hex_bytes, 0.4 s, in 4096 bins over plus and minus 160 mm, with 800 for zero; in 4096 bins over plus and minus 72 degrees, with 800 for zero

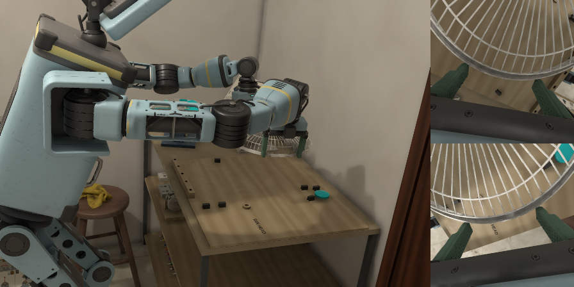R 245 535 1283, -3 99 13, 99 1 12, 104. L 154 535 1541, 7 99 -11, -85 0 -53, 104. Base. Camera 754, 3 37 93, 100 -7 0

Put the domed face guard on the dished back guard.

8008008008008008000D78008008008008008000ED82280A851
